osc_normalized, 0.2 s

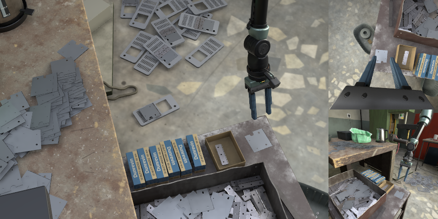R 43 314 640, 22 29 -93, 80 -60 0, 40. Camera 1046 576 2056, -49 -31 -81, -51 86 -2

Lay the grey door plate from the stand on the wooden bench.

[0.001, 0.001, -0.038, 0.000, 0.000, 0.000, 0.00]
